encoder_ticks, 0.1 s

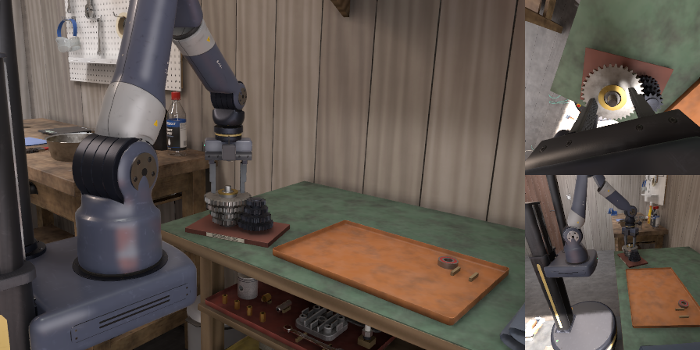R joints -19 27 103 0 50 -32, 416 114 106, 0 0 -100, 78 -63 0, 59. Torso joints 525. Base. Camera -332 -749 422, 69 68 -24, 71 -71 2
1833,2358,3221,2046,2616,1681,59,525,0,0,2048

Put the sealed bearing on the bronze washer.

1836,2352,3219,2046,2623,1679,64,525,0,0,2048
